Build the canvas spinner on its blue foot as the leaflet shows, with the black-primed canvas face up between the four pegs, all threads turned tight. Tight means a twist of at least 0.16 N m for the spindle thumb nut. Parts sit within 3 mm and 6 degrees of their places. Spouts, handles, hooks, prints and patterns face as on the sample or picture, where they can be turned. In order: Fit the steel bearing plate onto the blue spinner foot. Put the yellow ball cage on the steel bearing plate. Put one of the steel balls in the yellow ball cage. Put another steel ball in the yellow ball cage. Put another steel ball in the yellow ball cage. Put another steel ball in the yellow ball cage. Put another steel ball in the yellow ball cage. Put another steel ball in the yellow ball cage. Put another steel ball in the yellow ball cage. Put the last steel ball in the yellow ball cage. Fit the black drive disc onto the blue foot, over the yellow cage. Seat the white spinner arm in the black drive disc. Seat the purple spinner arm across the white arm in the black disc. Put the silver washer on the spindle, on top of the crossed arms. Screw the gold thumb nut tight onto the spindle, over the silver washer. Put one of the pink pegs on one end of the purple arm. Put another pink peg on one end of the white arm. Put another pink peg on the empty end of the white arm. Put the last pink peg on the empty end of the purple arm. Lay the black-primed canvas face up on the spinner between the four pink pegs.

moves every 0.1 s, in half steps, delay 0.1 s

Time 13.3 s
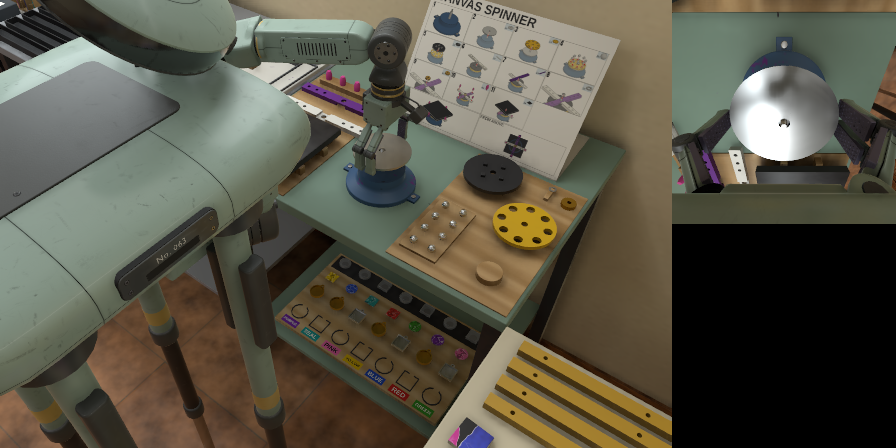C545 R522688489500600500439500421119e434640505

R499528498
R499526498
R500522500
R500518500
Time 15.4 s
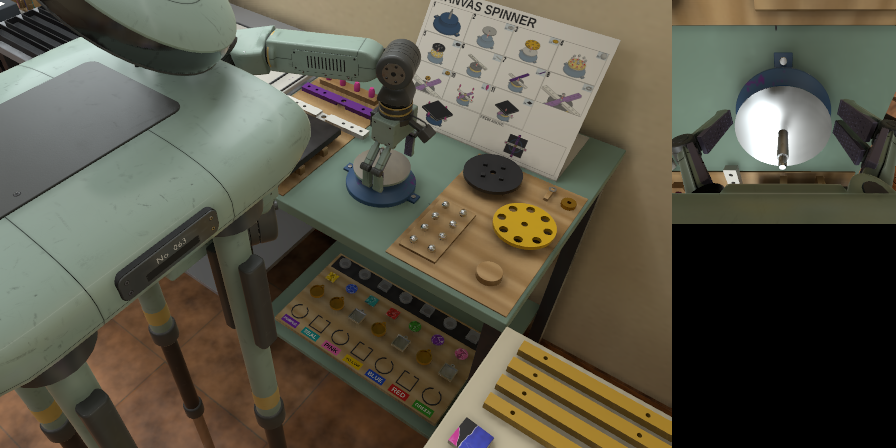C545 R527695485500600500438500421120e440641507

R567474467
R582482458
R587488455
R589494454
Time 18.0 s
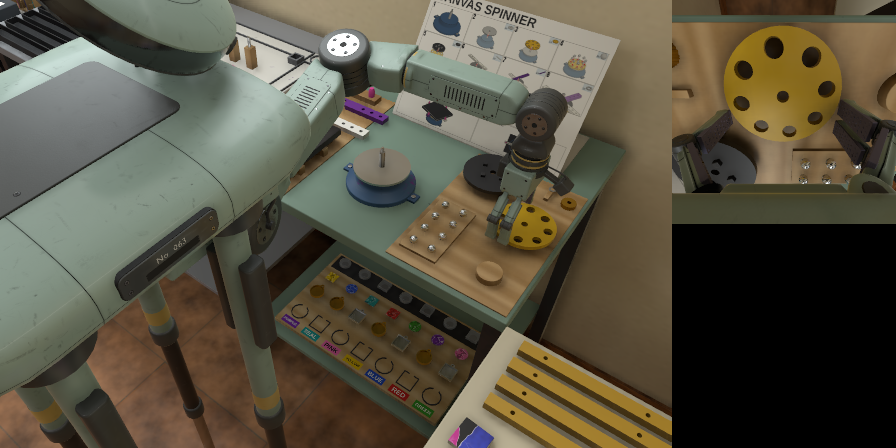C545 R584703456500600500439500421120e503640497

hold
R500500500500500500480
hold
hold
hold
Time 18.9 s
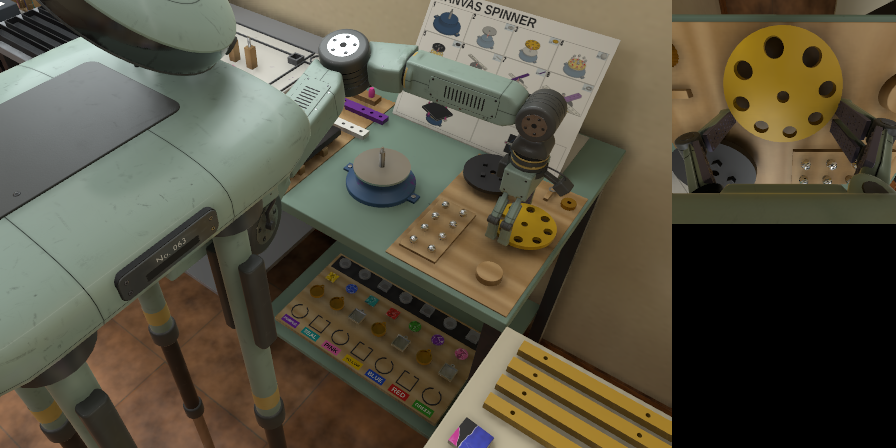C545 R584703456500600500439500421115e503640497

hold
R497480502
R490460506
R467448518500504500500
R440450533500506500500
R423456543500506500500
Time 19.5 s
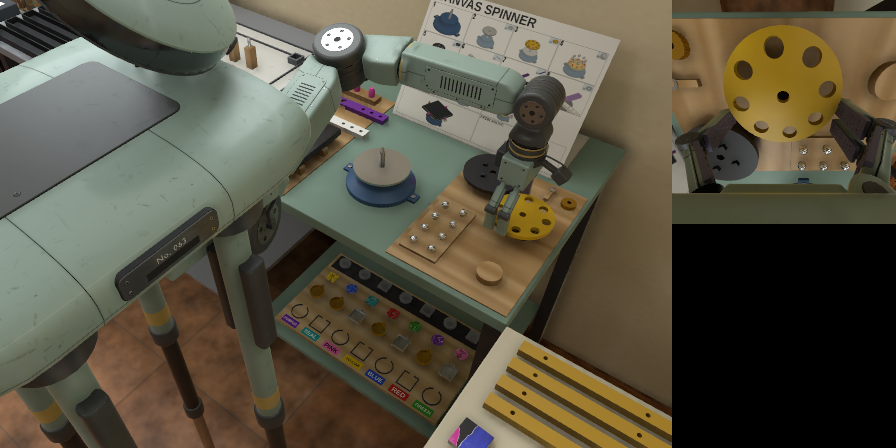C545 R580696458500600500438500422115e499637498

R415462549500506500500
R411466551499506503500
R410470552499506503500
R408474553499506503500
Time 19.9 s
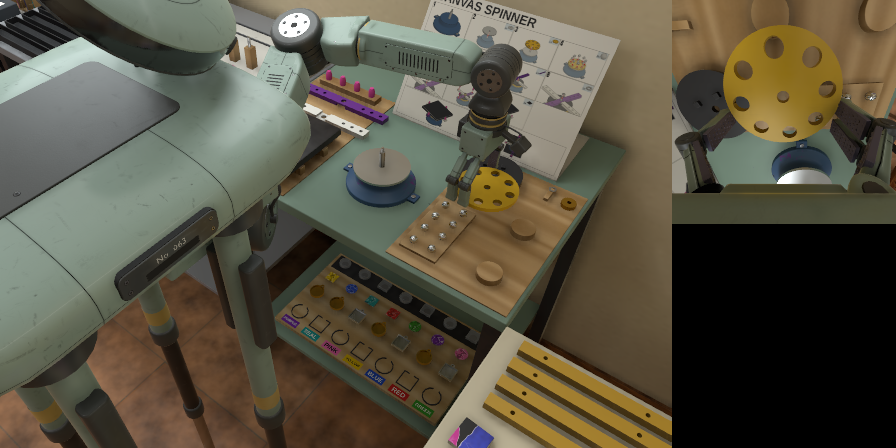C545 R563687468501600500434501425115e480633504

R406476554501508502500
R409478550498508501500
R405482552498506501500
R405486555499506503500
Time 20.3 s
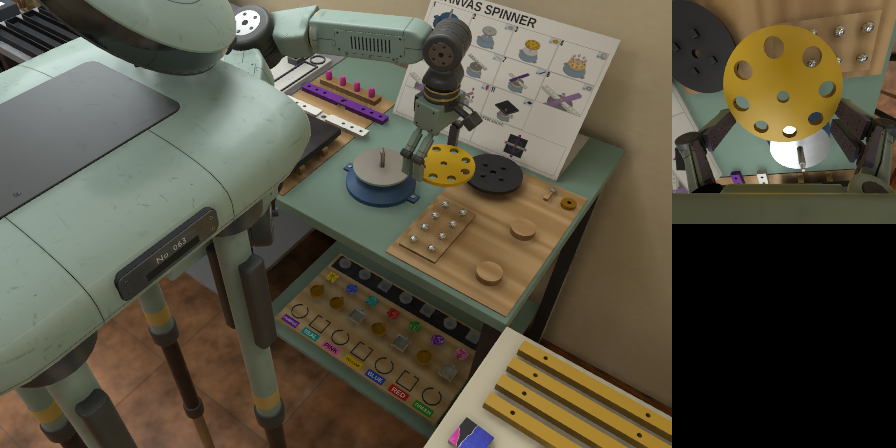C545 R543682479501600500430500428115e458634507

R406490554501506502500
R418498547501506502500
R428506540499506503500e424514484
R455516526e447500484
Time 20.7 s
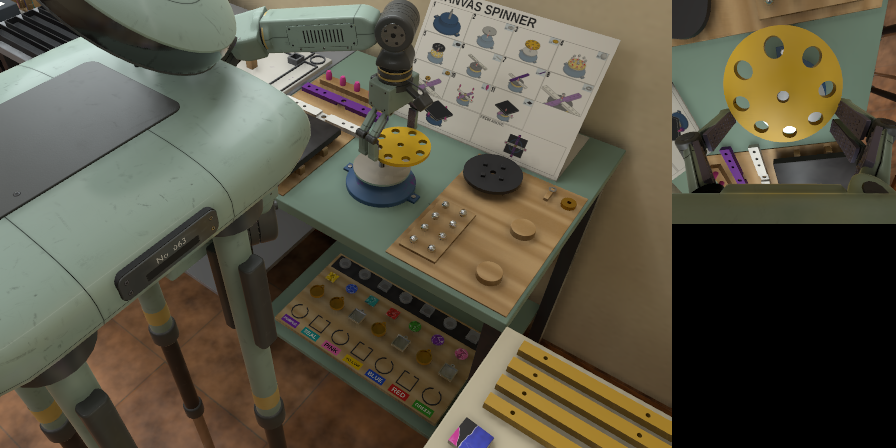C545 R523680490501600500427501432115e436638505

R480522513e471492488
R495520503500500500500e490496495
R498516501
hold
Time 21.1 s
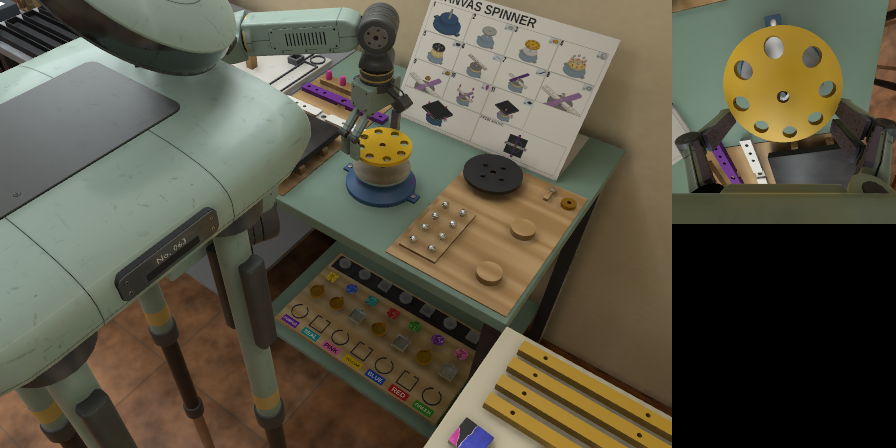C545 R517684494500600500426500433115e429637503

hold
hold
R500500500
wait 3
R500500500
R502504499
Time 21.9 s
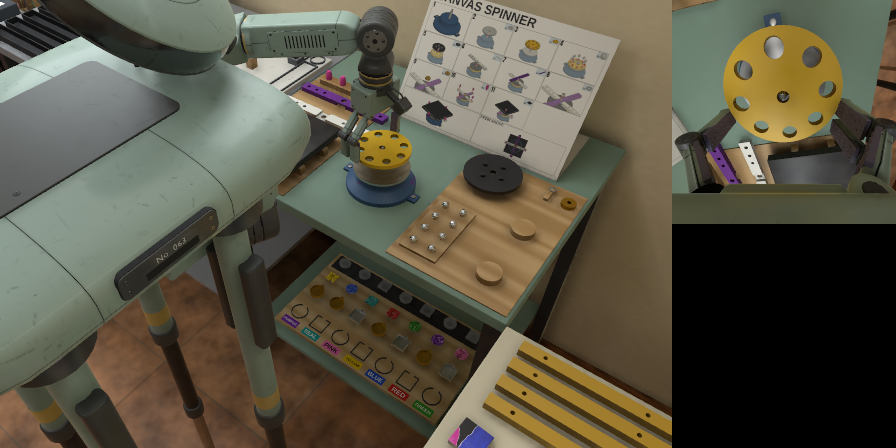C545 R517685494500600500426500433115e428638503

R502512499
R500518500
R500522500
R500526500
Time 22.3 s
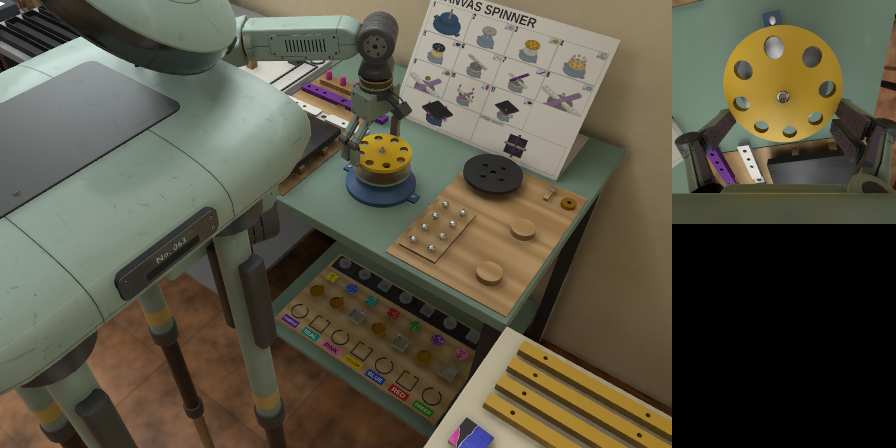C545 R517688494500600500426500433115e428639503

R500528500
R500524500
R500520500
R500514500
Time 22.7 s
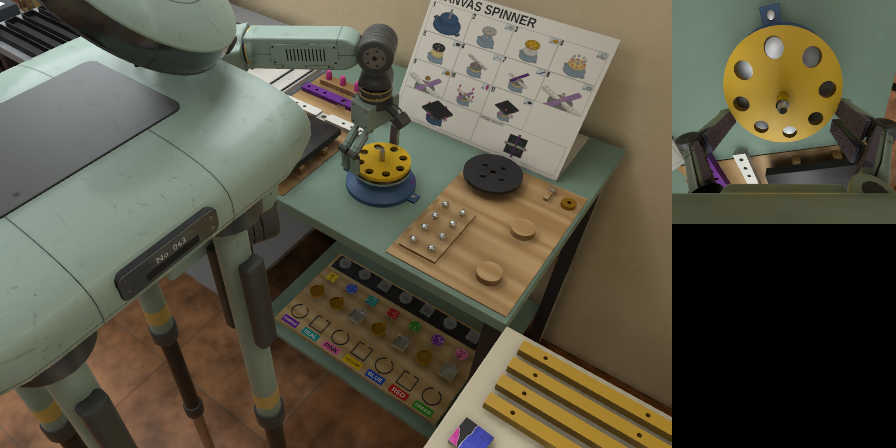C545 R517694494500600500426500433115e428642504

hold
hold
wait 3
R500500500500500500510
hold
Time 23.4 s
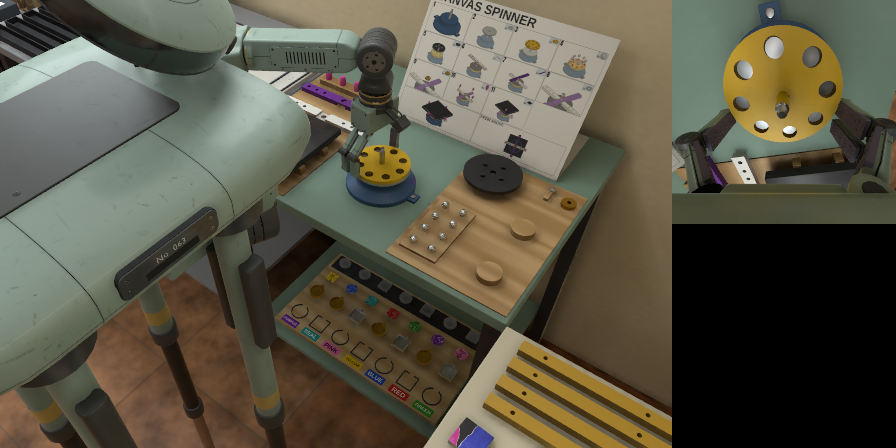C545 R517695494500600500426500433115e428643504

hold
hold
hold
hold
R500476500500500500460
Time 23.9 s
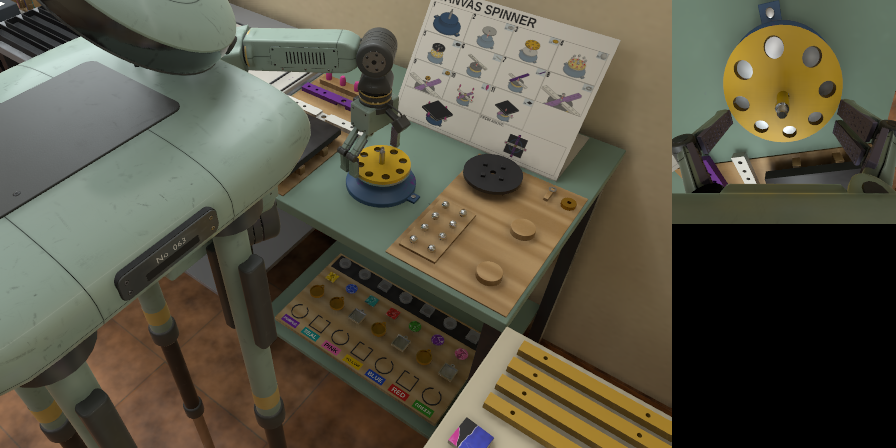C545 R517695494500600500426500433120e428643504

R502448499500498500460
R505424490500496500460
R508412476500494500460
R517416452500492500460
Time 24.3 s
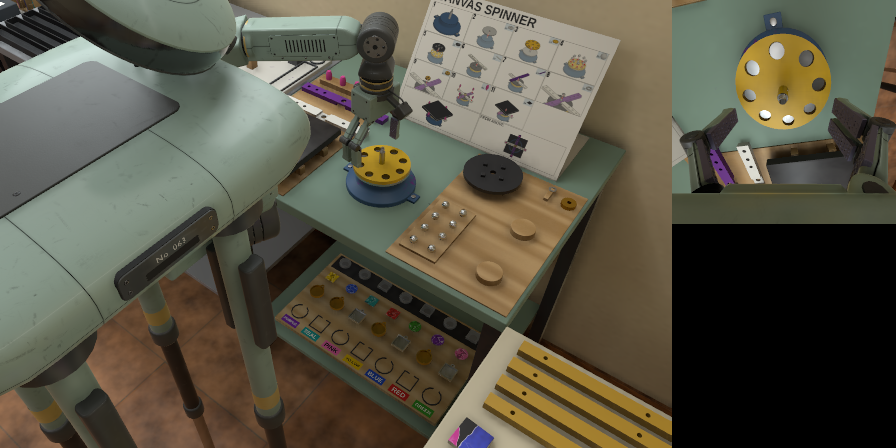C545 R518685493500600500427500432107e429638503

R525436430500492500460
R533468413500494500460
R537496404498494501460e561478507
R537520404498492501460e570502518
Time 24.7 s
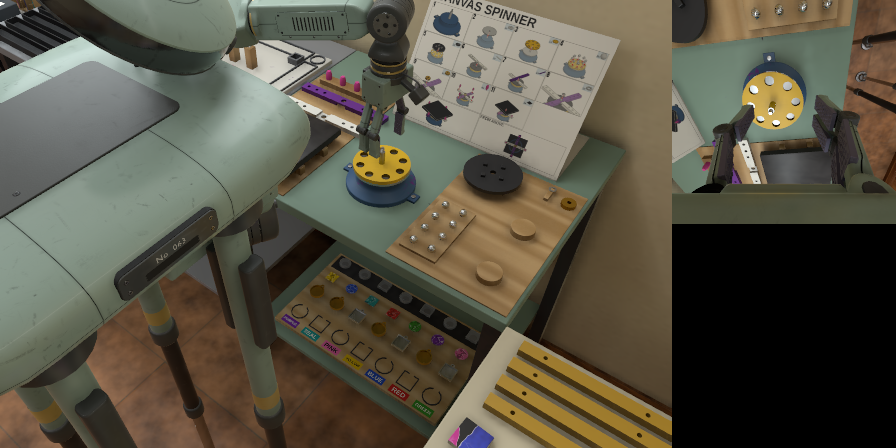C545 R523671479500600500431501428071e436627501

R536538407500492500460e580518523
R533550413500494500468e584524521
R531558417497494499500e578518512
R526564425497492499500e580534514
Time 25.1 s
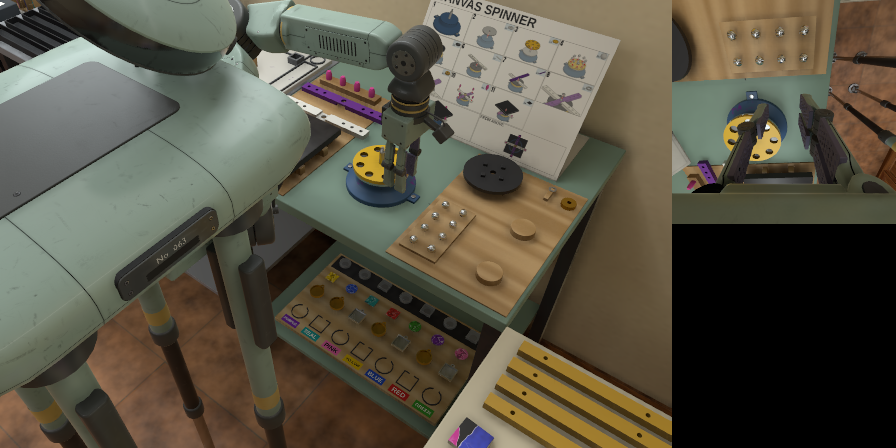C545 R530678459500600501435500424034e454628505

R523566438499494498500e571536512
R516558462499496498500e546524506
R505544482
R500524496
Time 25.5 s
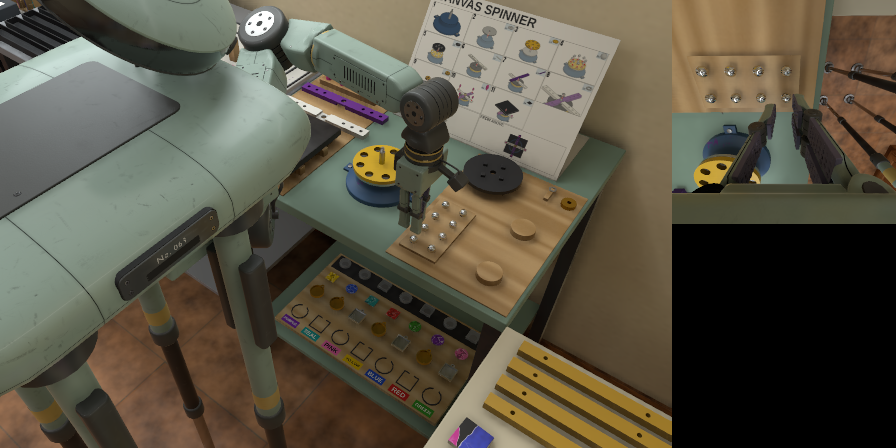C545 R535692445499600500438500421021e469634506

hold
hold
hold
hold
hold
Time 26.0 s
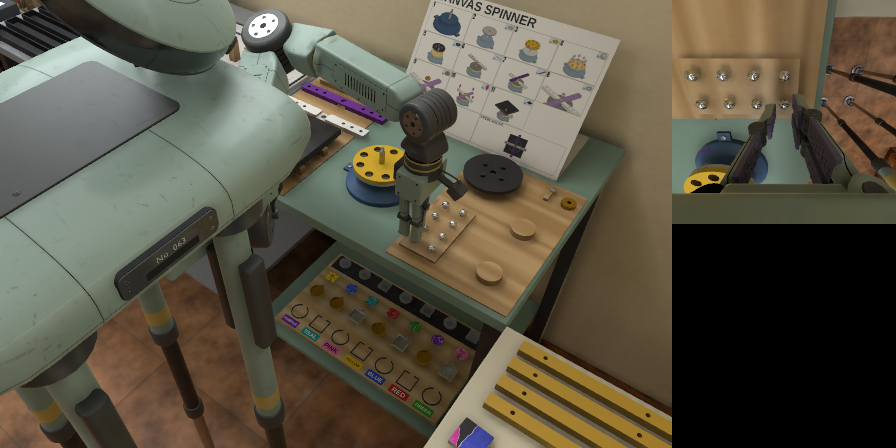C545 R535695445500600500438500421020e469635507

hold
R500514500
R500528500
R500526500
R500516500
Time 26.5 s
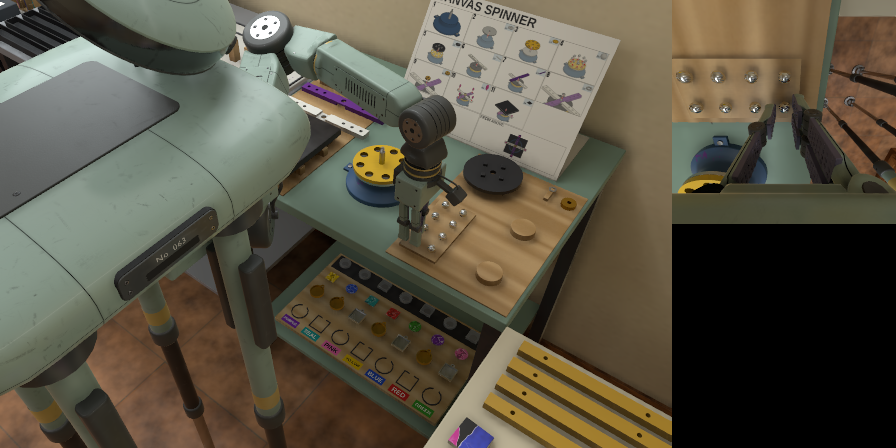C545 R535699445500600500438500421021e469636507

R500508500
hold
hold
R500500500500500500492
hold
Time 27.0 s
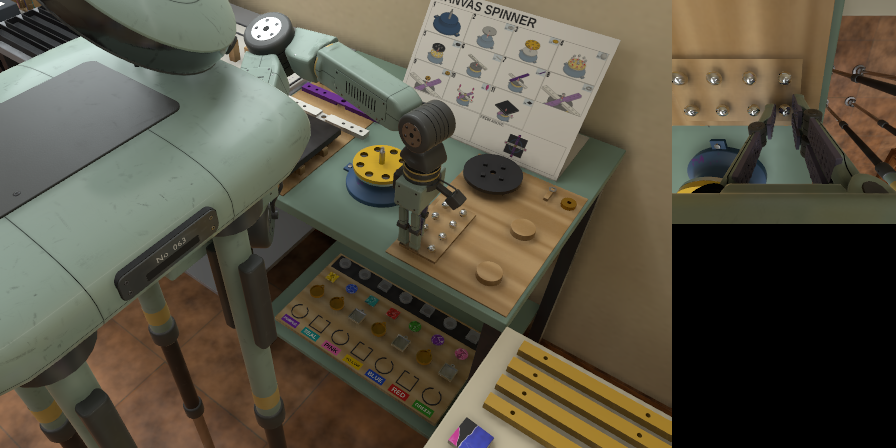C545 R535700445500600500438500421020e469637507

hold
hold
hold
R500500500500500500497
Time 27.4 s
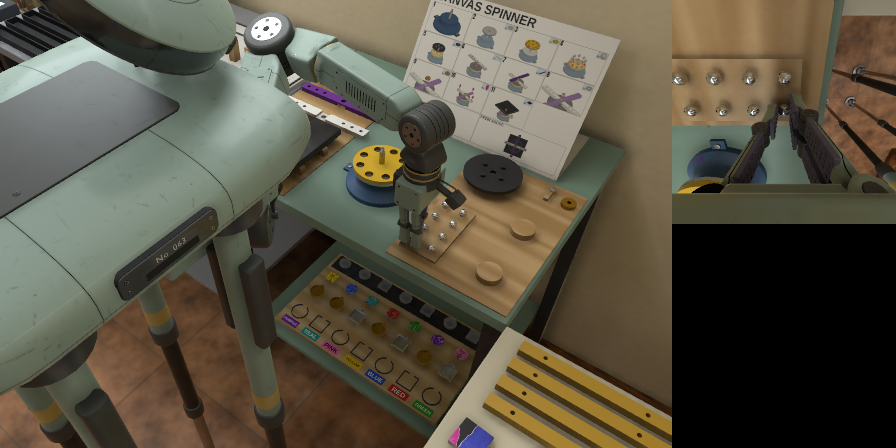C545 R535700445500600500438500421014e469637507

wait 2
R499480503
R498460508
R496446531
R492442555
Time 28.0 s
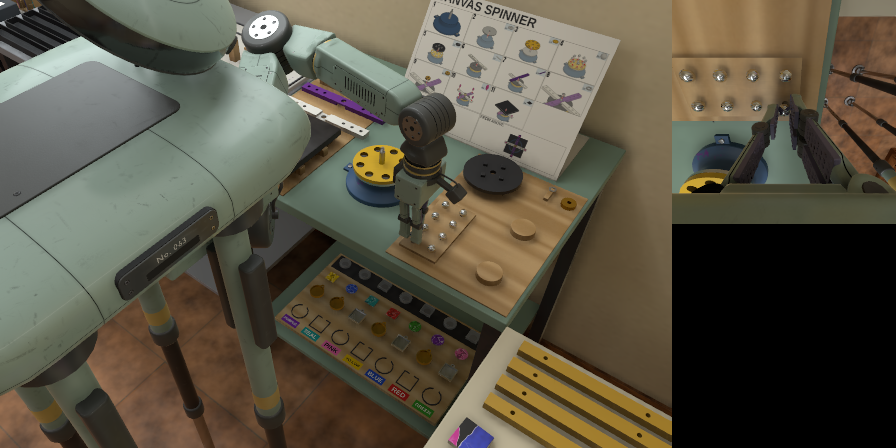C545 R535696446500600500438500421014e468636507

R490442575
R489446585
R490452589
R489460592
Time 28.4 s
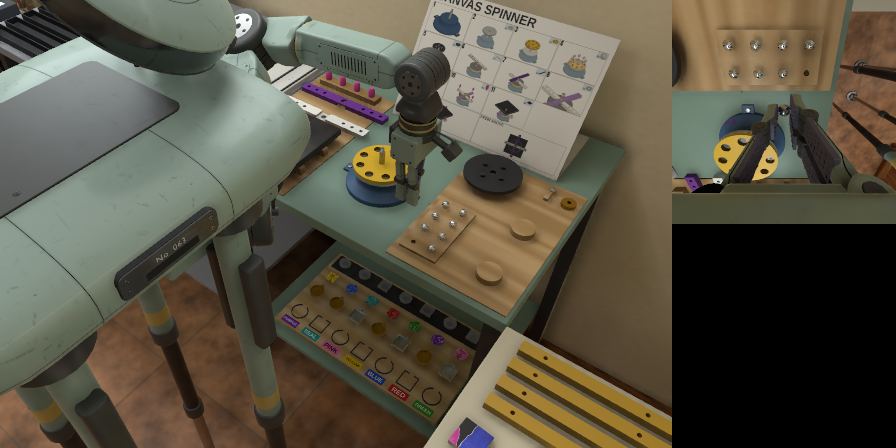C545 R533683460500600499438500421014e456635507

R488468597
R488476597
R488490597e460488489
R488506595e462486488
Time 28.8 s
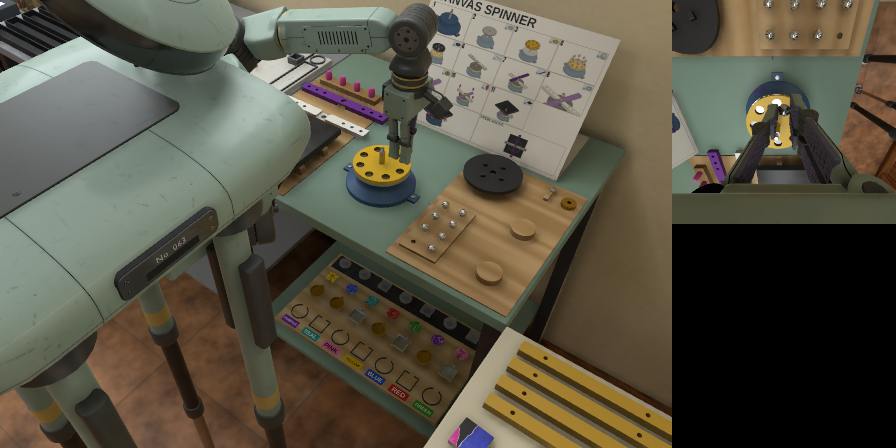C545 R531676481500600499438499421014e447638507

R491530576
R494552551
R497554525
R500542507
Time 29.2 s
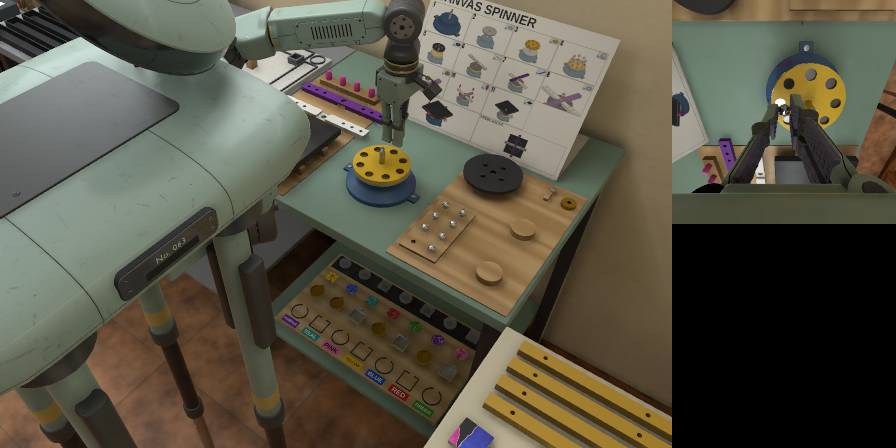C545 R529682498500600499438499421014e441639507

R500530500
R500518500
R500510500
hold
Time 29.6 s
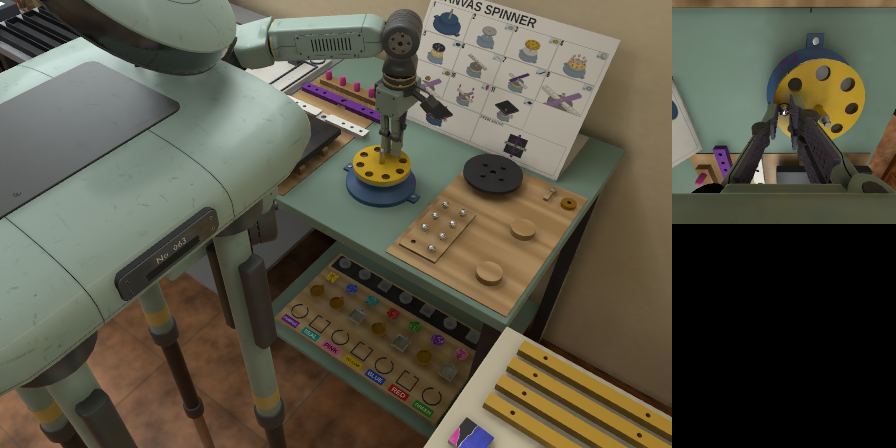C545 R529689499500600500438500421014e440642507

hold
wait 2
R500500500500500500506
hold
hold
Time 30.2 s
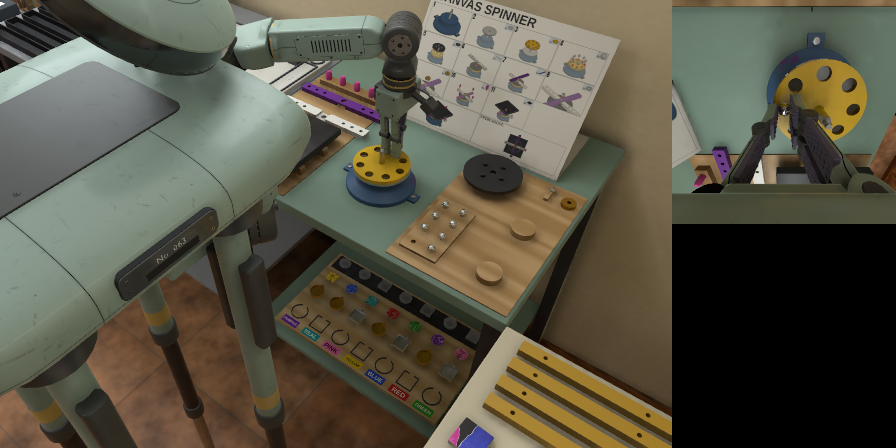C545 R529689499500600500438500421014e440643507

hold
hold
hold
R502474499
R503450493
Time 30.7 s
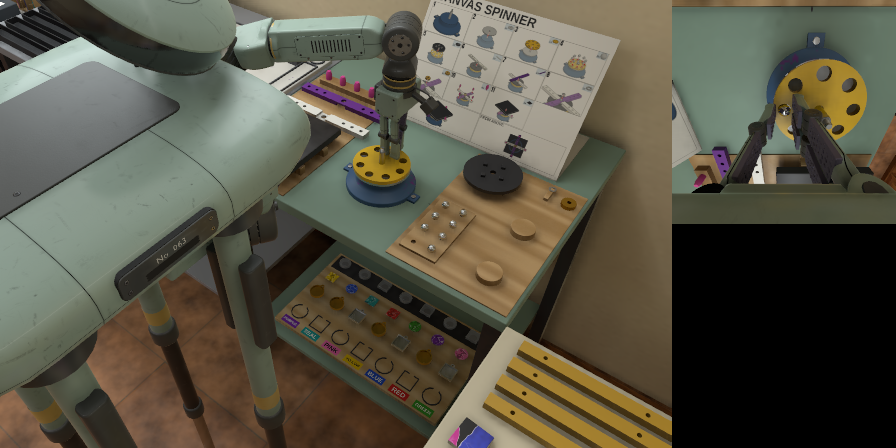C545 R529689499500600500438500421020e440643507

R505436471
R512434448
R520454423
R525478404
